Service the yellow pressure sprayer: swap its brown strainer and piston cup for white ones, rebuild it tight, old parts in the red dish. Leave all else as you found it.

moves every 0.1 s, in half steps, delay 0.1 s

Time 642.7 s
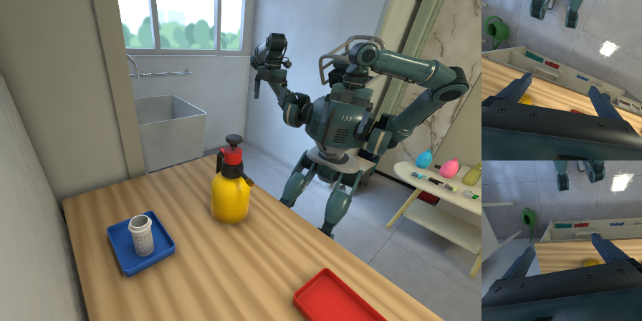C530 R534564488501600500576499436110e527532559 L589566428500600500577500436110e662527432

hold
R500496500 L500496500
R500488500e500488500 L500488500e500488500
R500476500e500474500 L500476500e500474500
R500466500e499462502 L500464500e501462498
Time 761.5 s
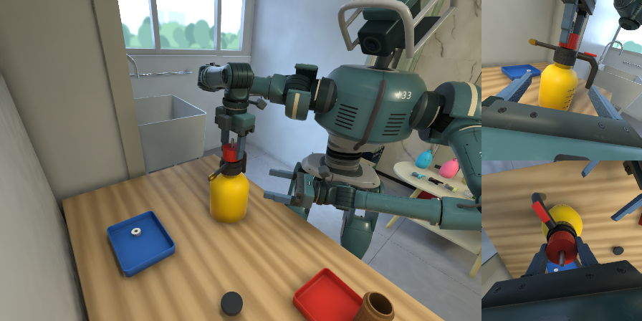C530 R500582398500600500564500423051e475542467 L528599389403500524524500597110e641575339

R497512501498608499500
R497512501498608499500
R499512502497608498500
R499512502498608499500
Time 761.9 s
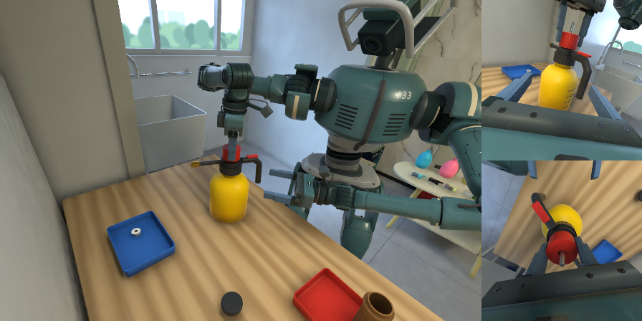C530 R500582397500600501490501401051e475542466 L528599389403500524524500597110e641575339

R499512502498608499500
R499512502498606499500
R499512502497606501500
R499512502497608501500
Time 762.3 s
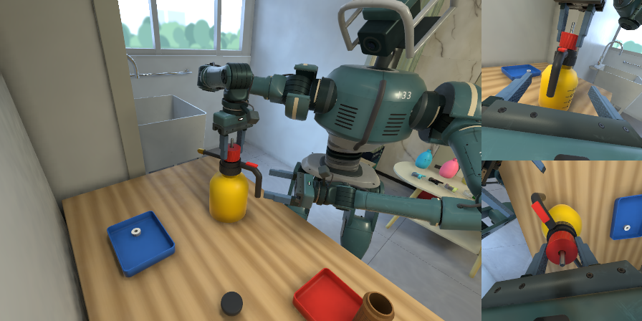C530 R500582398500600501423500437051e475542466 L528599389403500524524500597110e641575339

R499514502497608501500
R500514500497608501500
R502514501497608501500
R502512501498608499500
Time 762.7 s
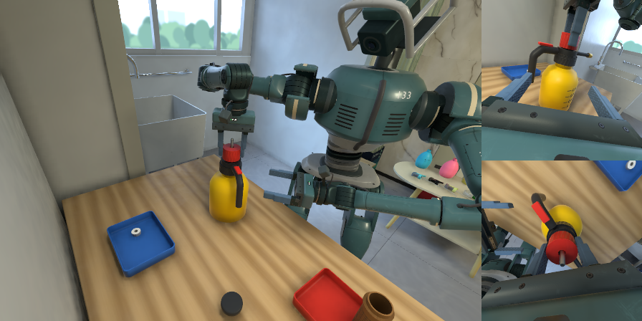C530 R500582398500600500401500511051e475543466 L528599389403500524524500597110e641575339

R502514501498606499500
R502514501498606499500
R502514501498608499500
R502514501498608499500
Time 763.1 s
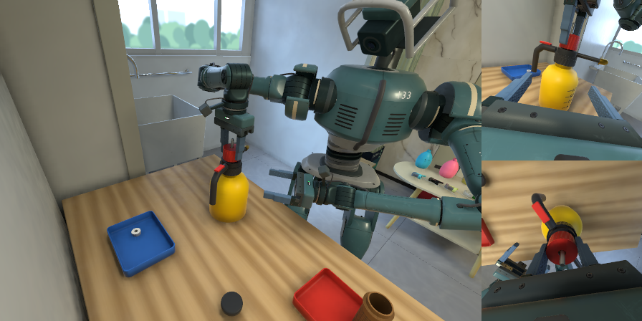C530 R500582398500600500437500578051e476543467 L528599389403500524524500597110e641575339

R502514501498608499500
R502514501498608499500
R503514499498606499500
R503512499498606499500
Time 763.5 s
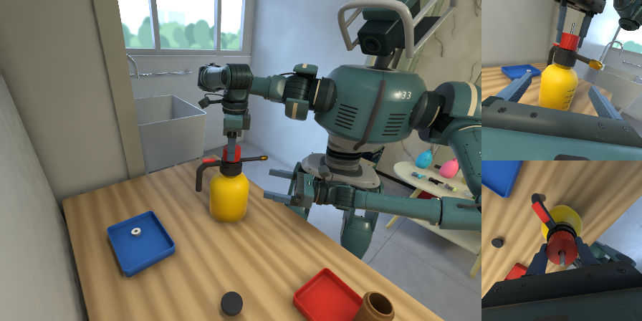C530 R500582398500600500512500599051e476543467 L528599389403500524524500597110e641575339

R503512499498608499500
R502512501498600499500
R502506501498564499500
R500502500
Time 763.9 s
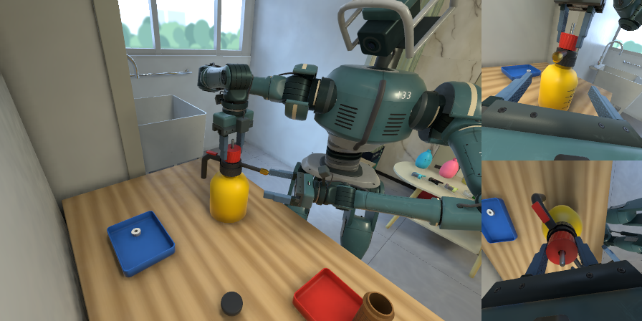C530 R500582398500600500575500566051e476543467 L528599389403500524524500597110e641575339

R501500498
R501500498497500501512
hold
R500500500
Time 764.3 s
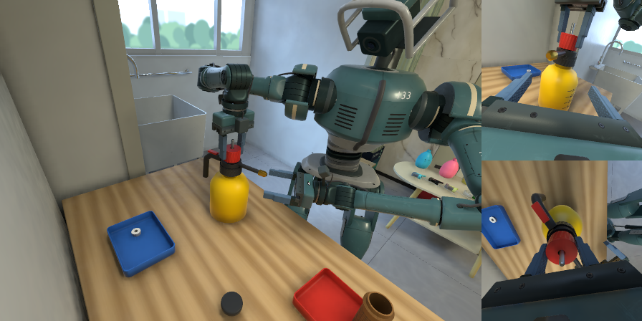C530 R500582398500600500578500563057e476543467 L528599389403500524524500597110e641575339

R500500500500500500500
R500500500500498500500
R500500500500484500500
R500500500500464500500
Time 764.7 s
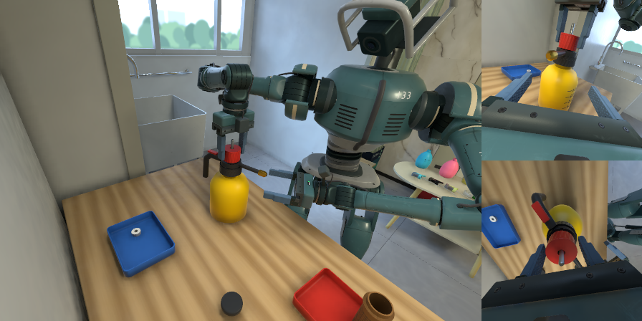C530 R500582398500600500576500565063e476543467 L528599389403500524524500597110e641575339

R500500500502432501500
R500502500502404501500
R500502500500390500500
R500500500500386500500
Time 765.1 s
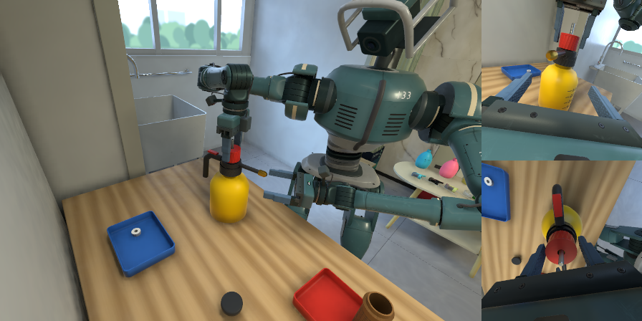C530 R500583398500600500531500595063e476543467 L528599389403500524524500597110e641575339

R500500500502386501500
R500500500502388501500
R500500500500388500500
R500500500500386500500
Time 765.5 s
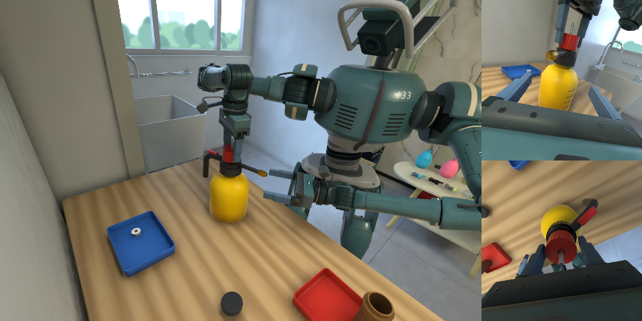C530 R500582398500600500450500587063e476543467 L528599389403500524524500597110e641575339

R500500500499386502500
R500500500501386503500
R500500500502386501500
R500500500502386501500
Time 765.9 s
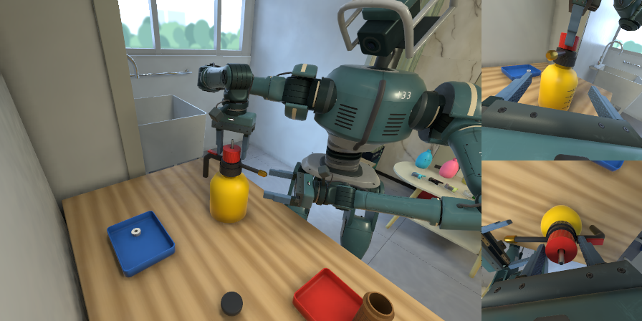C530 R500582398499600500402499521063e476543467 L528599389403500524524500597110e641575339

R500500500500388500500
R500502500500388500500
R500502500502386501500
R500500500502386501500
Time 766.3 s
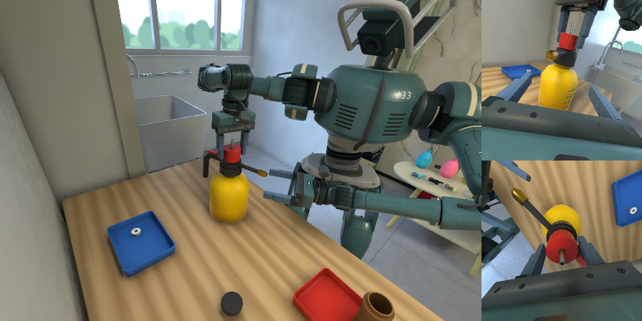C530 R500583398500600500419500441063e476543467 L528599389403500524524500597110e641575339

R500500500502386501500
R500500500500388500500
R500500500500388500500
R500500500502386501500
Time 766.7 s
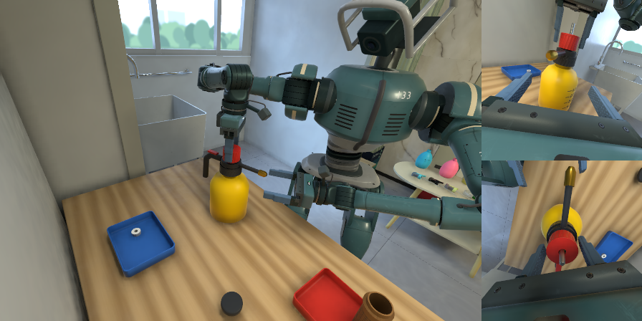C530 R500582398500600500489500401063e476543467 L528599389403500524524500597110e641575339

R500500500502386501500
R500500500502386501500
R500500500500386500500
R500500500500386500500
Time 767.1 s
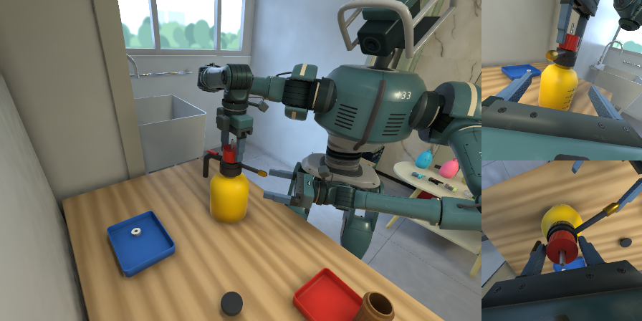C530 R500582398500600500567500426063e476543467 L528599389403500524524500597110e641575339

R500500500502388501500
R500500500502392501500
R500500500502418501500
R500500500500446500500
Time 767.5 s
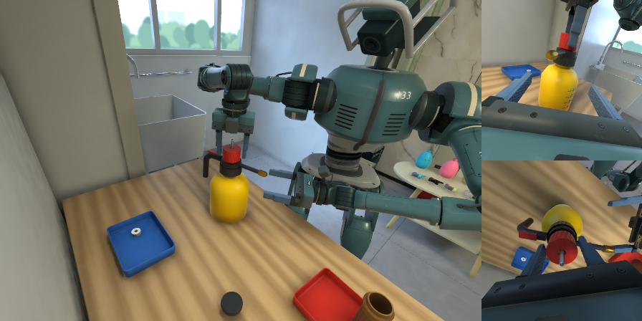C530 R500582398500600500600500496063e476543467 L528599389403500524524500597110e641575339

R500500500500474500500
R500500500500492500500
hold
R500500500500500500460
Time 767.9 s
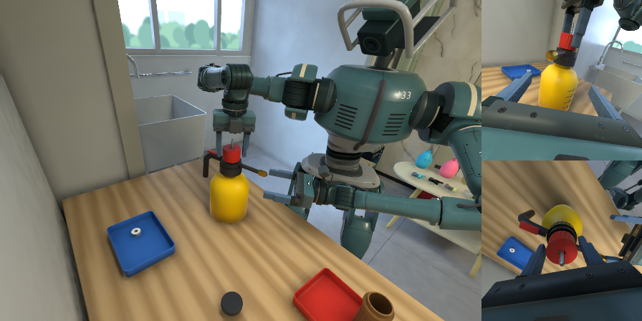C530 R500582398500600500599500513063e476543467 L528599389403500524524500597110e641575339

R500500500500500500460
R500500500500500500460
R500500500500500500460
R500500500500500500490
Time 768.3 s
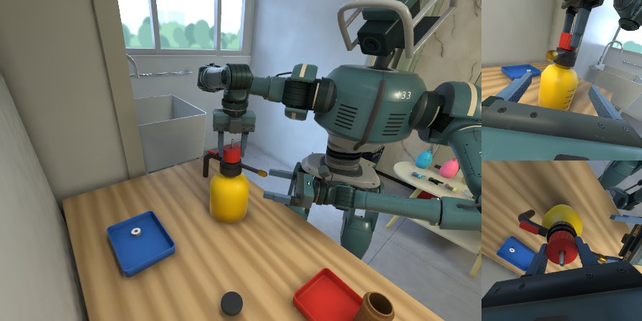C530 R500582398500600500599500513051e476543467 L528599389403500524524500597110e641575339

R500500500500500500490
R500500500500500500490
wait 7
R503500499
hold
hold
hold
R500506500500504500500
R500512500500516500500
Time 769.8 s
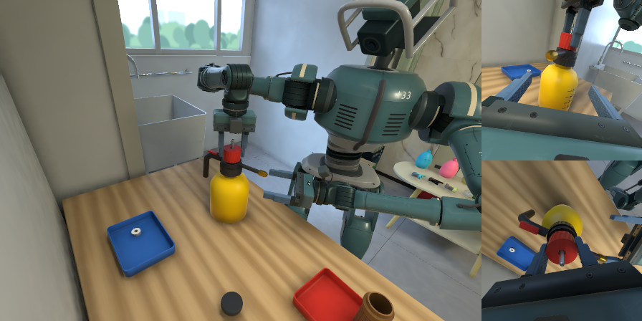C530 R500582398500600500599500513051e475543467 L528599389403500524524500597110e641575339

R500514500500552500500
R500514500498588499500
R500514500498606499500
R500514500498610499500
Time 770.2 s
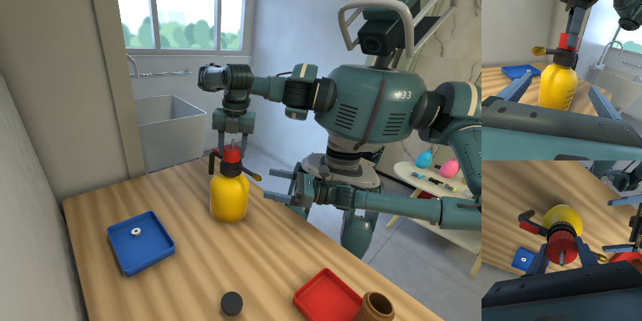C530 R500582398500600500597500478051e476543467 L528599389403500524524500597110e641575339

R500514500498612499500
R500514500498610499500
R500514500498610499500
R498514499498610499500
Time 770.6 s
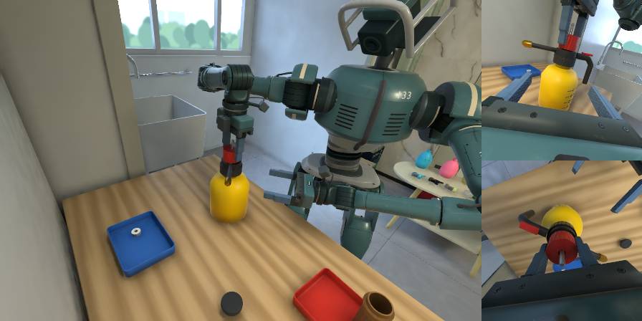C530 R500583398500600501551501414051e475543466 L528599389403500524524500597110e641575339

R497514501497612501500
R499514502497612501500
R499514502497610501500
R497514501497610501500
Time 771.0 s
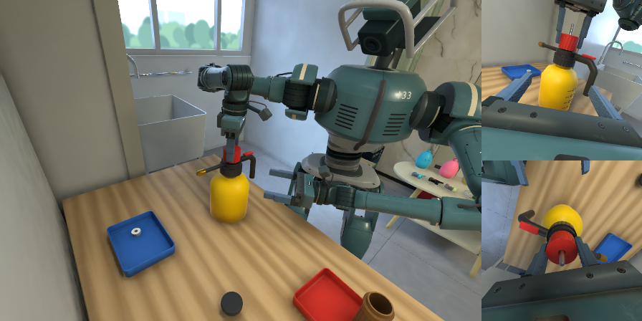C530 R500583398500600501473501404051e475543466 L528599389403500524524500597110e641575339

R497514501497612501500
R499514502497612501500
R499514502497610501500
R499514502497610501500
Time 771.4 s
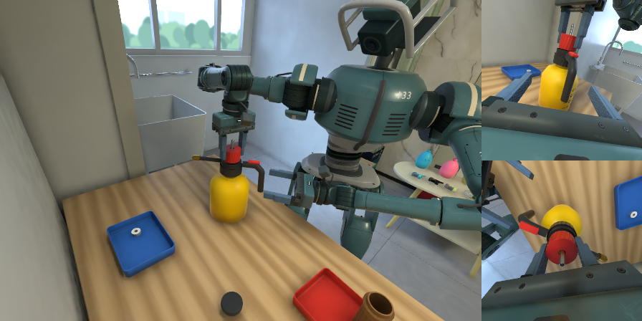C530 R500583398500600501411500454051e475543466 L528599389403500524524500597110e641575339

R500514500497612501500
R500514500499612502500
R500514500499610502500
R499514502497610501500
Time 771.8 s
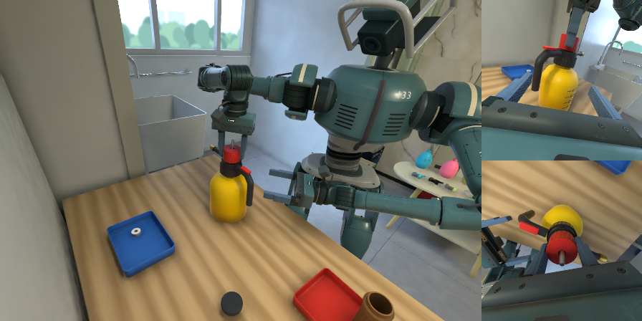C530 R500583398500600500406500533051e475543466 L528599389403500524524500597110e641575339

R500514500497612501500
R500514500500610500500
R502514501500610500500
R502514501500610500500
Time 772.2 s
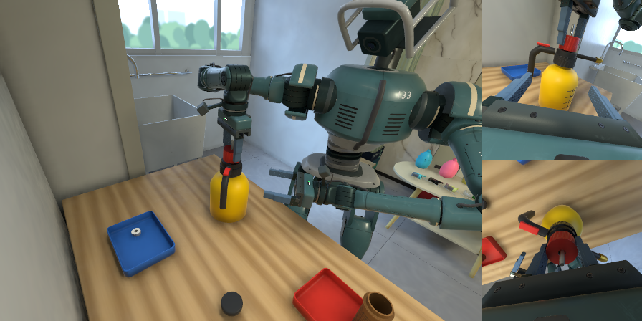C530 R500583398500600500459500591051e476543467 L528599389403500524524500597110e641575339

R503514499500612500500
R503514499498610499500
R501514498498610499500
R501512498498604499500
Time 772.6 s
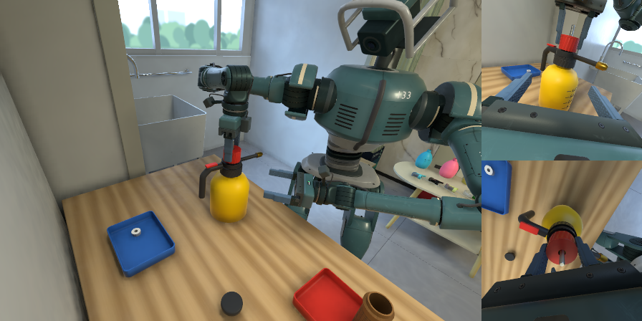C530 R500583398500600500538500592051e476543467 L528599389403500524524500597110e641575339

R501508498498566499500
R501502498
hold
R501500498500502500512
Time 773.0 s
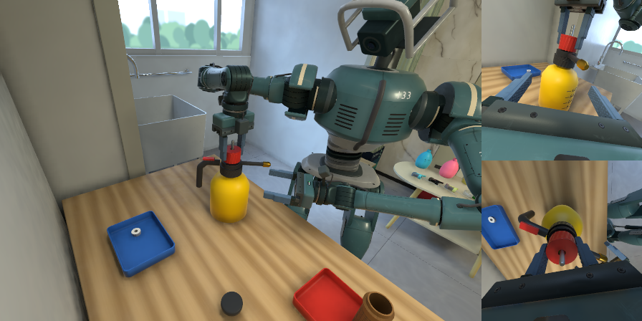C530 R500583398500600500577500563051e476543467 L528599389403500524524500597110e641575339

hold
hold
hold
R500500500497496501500
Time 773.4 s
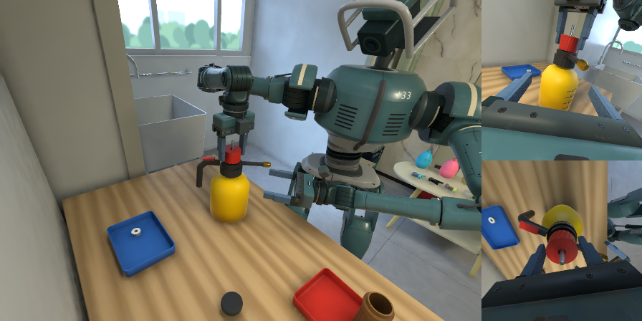C530 R500583398500600501578500563063e475543466 L528599389403500524524500597110e641575339

R500502500500482500500
R500502500500464500500
R500500500500434500500
R500500500500406500500
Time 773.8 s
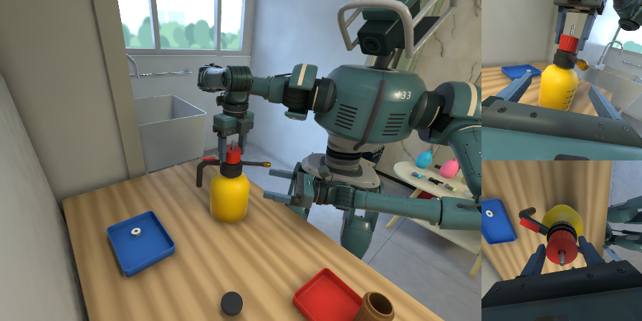C530 R500583398500600500569500572063e476543467 L528599389403500524524500597110e641575339

R500500500502394501500
R500500500502390501500
R500500500500390500500
R500500500500390500500
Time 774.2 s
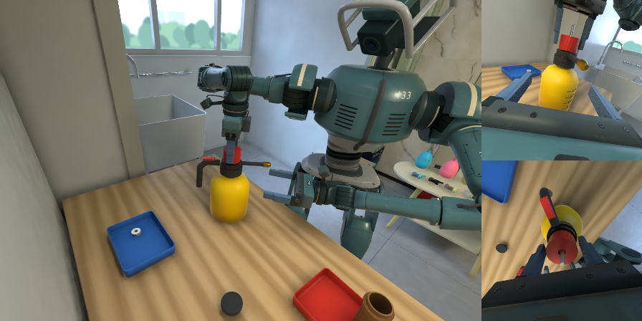C530 R500583398500600500502500600063e476543467 L528599389403500524524500597110e641575339

R500500500499390502500
R500502500499390502500
R500500500502390501500
R500500500502392501500
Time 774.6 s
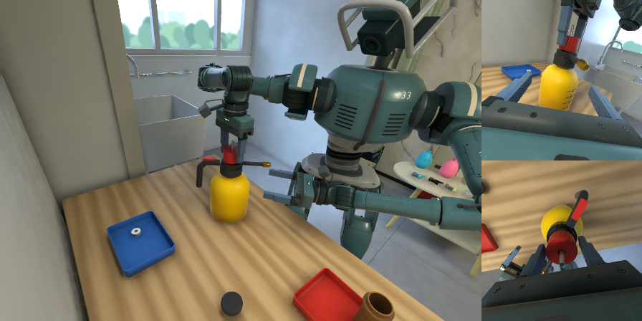C530 R500583398500600500429500570063e476543467 L528599389403500524524500597110e641575339

R500500500500392500500
R499500502500396500500
R500500500500418500500
R500500500500446500500
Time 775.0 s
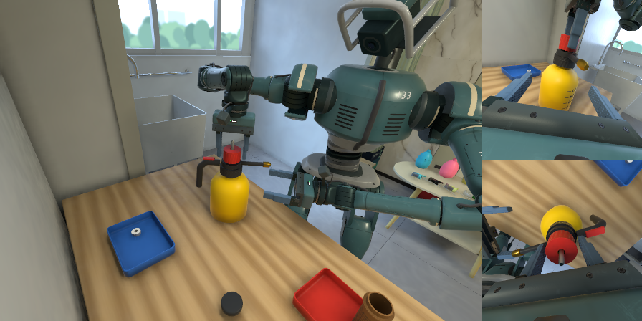C530 R500583398500600500400500499063e476543467 L528599389403500524524500597110e641575339

R500500500500474500500
hold
hold
R500500500500500500460
